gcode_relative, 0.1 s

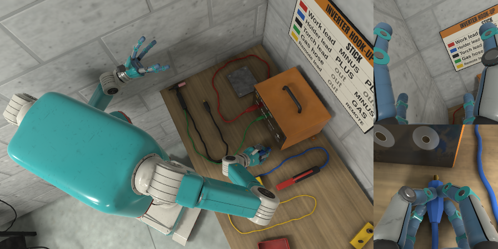R 364 -475 29, 70 -46 -54, -71 -37 -60, 15, tips 0 -6 121, 9 0 123, 0 22 123, -24 0 123. L 410 -9 480, 68 -66 30, -73 -61 31, 126, tips 0 73 123, 73 0 123, 0 -73 123, -73 0 123. Base. Camera -10 -503 1291, 25 30 -92, 45 -88 -17

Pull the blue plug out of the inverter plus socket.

T1 G91 G1 X-0.6 Y0.1 Z2.0 A0.0 B0.0 C0.0 S26.0
T1 M100 (thumb) 0.0 -8.0 0.6
T1 M100 (index) 7.5 0.0 0.1
T1 M100 (middle) 0.0 6.3 0.0
T1 M100 (ring) -5.4 0.0 -0.5
